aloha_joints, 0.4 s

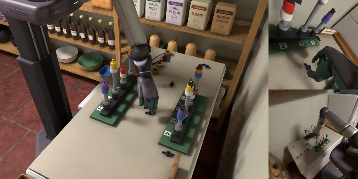R joints 3 76 7 86 71 -35 -32, 604 -57 50, 2 -2 -100, 68 -73 3, 15, tips 15 26 124, 15 68 125, 6 43 74, -10 40 66, -21 40 59. Torso joints 932. Base. Camera 870 -681 739, -36 66 -66, 88 48 0
[0.049, 1.319, 0.123, 1.504, 1.236, -0.611, -0.557, 0.15, 0.015, 0.026, 0.124, 0.015, 0.068, 0.125, 0.006, 0.043, 0.074, -0.010, 0.040, 0.066, -0.021, 0.040, 0.059, 0.932, 0.000, 0.000, 0.000]

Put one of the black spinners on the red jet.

[0.051, 1.348, 0.119, 1.481, 1.223, -0.608, -0.548, 0.16, 0.015, 0.026, 0.124, 0.015, 0.068, 0.125, 0.006, 0.044, 0.073, -0.010, 0.041, 0.065, -0.022, 0.040, 0.059, 0.932, 0.000, 0.000, 0.000]
